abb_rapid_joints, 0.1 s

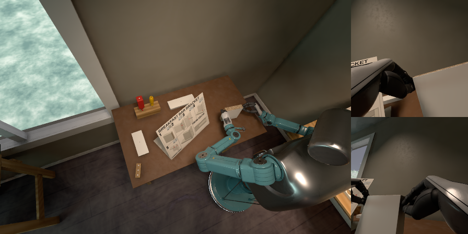R joints 22 37 -49 94 -143 -24 -145, 505 -76 879, 43 84 -32, 67 -6 74, 0, tips 13 39 123, 22 47 124, 4 49 125. L joints 42 38 -79 116 -43 -69 117, 516 93 879, 69 -32 -65, -72 -27 -64, 0, tips 15 -48 122, 21 -52 126, 6 -48 124. Torso joints 285. Base. Camera 113 694 1910, 41 -21 -89, -33 -94 7
T_ROB_R: MoveAbsJ [22.0,37.0,-48.8,94.2,-142.8,-24.2,-145.1], vmax, fine, tool0;
T_ROB_R: g_MoveTo 0.0;
T_ROB_R: Set_thumb [12.9,38.5,123.0];
T_ROB_R: Set_index [21.7,47.0,123.6];
T_ROB_R: Set_middle [3.9,49.3,125.1];
T_ROB_L: MoveAbsJ [42.0,37.9,-79.0,115.8,-43.1,-69.3,116.7], vmax, fine, tool0;
T_ROB_L: g_MoveTo 0.0;
T_ROB_L: Set_thumb [14.8,-48.1,121.7];
T_ROB_L: Set_index [21.4,-51.8,125.9];
T_ROB_L: Set_middle [6.0,-48.3,124.3];
Set_torso [284.7];
Set_base [0.0,0.0,0.0];

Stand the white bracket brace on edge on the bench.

T_ROB_R: MoveAbsJ [22.0,36.4,-48.9,94.3,-142.9,-23.7,-145.5], vmax, fine, tool0;
T_ROB_R: Set_thumb [14.2,41.3,122.3];
T_ROB_R: Set_index [22.1,49.8,125.3];
T_ROB_R: Set_middle [3.9,49.2,125.1];
T_ROB_L: MoveAbsJ [41.9,37.4,-79.2,115.6,-43.4,-69.3,116.5], vmax, fine, tool0;
T_ROB_L: Set_thumb [15.8,-58.1,114.7];
T_ROB_L: Set_index [20.4,-38.8,119.9];
T_ROB_L: Set_middle [4.0,-45.3,122.3];
